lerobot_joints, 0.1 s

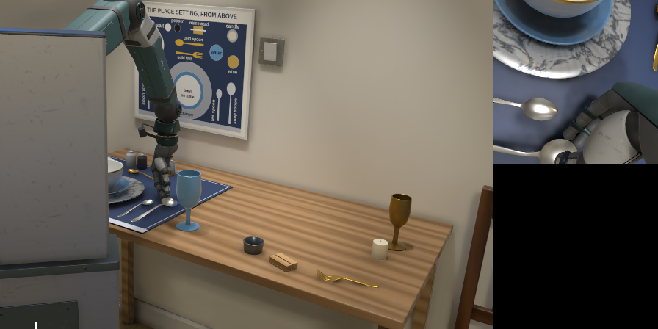R joints 33 56 88 36 -46, 489 -292 46, -60 -13 -79, 77 17 -61, 16, tips 15 31 125, 21 62 126, 4 63 125. Torso joints 668. Base. Camera -966 -99 583, 92 -27 -29, -27 -96 6
{"j1.pos": 33.4, "j2.pos": 56.2, "j3.pos": 87.6, "j4.pos": 36.1, "j5.pos": -45.9, "grip.pos": 17, "thumb_x.pos": 14.8, "thumb_y.pos": 31.2, "thumb_z.pos": 124.5, "index_x.pos": 20.7, "index_y.pos": 62.0, "index_z.pos": 125.6, "middle_x.pos": 3.9, "middle_y.pos": 63.1, "middle_z.pos": 125.4, "t1.pos": 668.1, "forward.pos": 0.0, "left.pos": 0.0, "turn_left.pos": 0.0}

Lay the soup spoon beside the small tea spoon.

{"j1.pos": 33.1, "j2.pos": 50.9, "j3.pos": 97.7, "j4.pos": 31.6, "j5.pos": -51.5, "grip.pos": 17, "thumb_x.pos": 14.9, "thumb_y.pos": 30.9, "thumb_z.pos": 124.5, "index_x.pos": 20.7, "index_y.pos": 62.1, "index_z.pos": 125.6, "middle_x.pos": 3.9, "middle_y.pos": 62.1, "middle_z.pos": 125.4, "t1.pos": 668.1, "forward.pos": 0.0, "left.pos": 0.0, "turn_left.pos": 0.0}
